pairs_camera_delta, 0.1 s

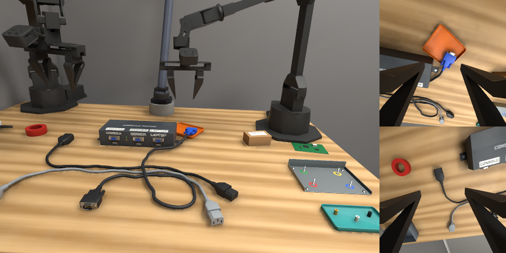R -336 -109 622, -7 92 40, 97 15 -19, 66. L -16 -96 744, -2 95 31, 99 -2 11, 54. Camera 310, 3 -93 -37

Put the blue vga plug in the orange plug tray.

done
